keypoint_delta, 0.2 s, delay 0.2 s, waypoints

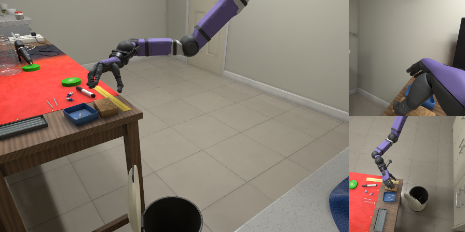R -235 321 822, 15 67 -72, -67 -47 -57, 83, tips 15 -1 122, 21 97 121, 4 97 123, -12 97 120, -28 96 101. Camera 1187, 0 47 88, 100 0 0

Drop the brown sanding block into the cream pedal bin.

R462499542523485501518515508t500503500i500498500m500499500r500499500l500499501
